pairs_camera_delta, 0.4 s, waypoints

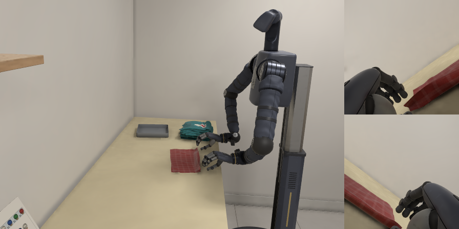R 175 196 2068, -75 65 13, -66 -72 -21, 23, tips 15 28 124, 21 66 126, 4 66 125, -13 66 122, -28 69 109. L 183 273 1765, -75 65 12, 66 72 21, 23, tips 15 -28 124, 21 -66 125, 4 -66 125, -13 -66 122, -28 -68 109. Base. Camera 726, 3 -97 -24

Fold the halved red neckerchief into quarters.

R: position x=+10 y=-26 z=-6 rotation rx=+0.3 ry=+1.9 rz=-7.0 grip=+1 thumb thumb_x=+0 thumb_y=+0 thumb_z=+0 index index_x=+0 index_y=+0 index_z=+0 middle middle_x=+0 middle_y=+0 middle_z=+0 ring ring_x=+0 ring_y=+0 ring_z=+0 little little_x=+0 little_y=+0 little_z=+0 | L: position x=+11 y=-25 z=-6 rotation rx=+0.3 ry=+2.3 rz=-7.2 grip=+1 thumb thumb_x=+0 thumb_y=+0 thumb_z=+0 index index_x=+0 index_y=+0 index_z=+1 middle middle_x=+0 middle_y=+0 middle_z=+0 ring ring_x=+0 ring_y=+0 ring_z=+0 little little_x=+0 little_y=+1 little_z=+0 | base forward=+0 left=+0 turn_left=+0.0
